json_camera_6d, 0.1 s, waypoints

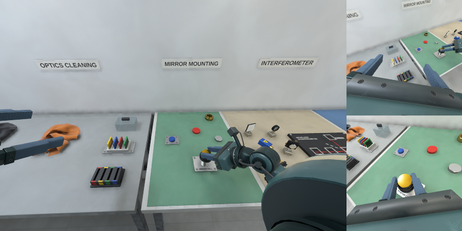R 141 151 550, -56 12 82, 73 -39 56, 37. L -293 27 294, 34 -8 94, 84 48 -26, 110. Base. Camera 528, 0 -81 -58
{"right": {"position": [0.141, 0.151, 0.550], "rotation": [-0.391, -0.911, -0.131, 0.730, -0.394, 0.559], "gripper": 0.037}, "left": {"position": [-0.293, 0.027, 0.294], "rotation": [0.428, -0.874, -0.230, 0.837, 0.480, -0.264], "gripper": 0.110}, "base": [0.000, 0.000, 0.000]}

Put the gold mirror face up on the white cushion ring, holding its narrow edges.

{"right": {"position": [0.141, 0.153, 0.552], "rotation": [-0.392, -0.911, -0.129, 0.730, -0.393, 0.559], "gripper": 0.031}, "left": {"position": [-0.293, 0.027, 0.294], "rotation": [0.428, -0.874, -0.230, 0.837, 0.480, -0.264], "gripper": 0.110}, "base": [0.000, 0.000, 0.000]}
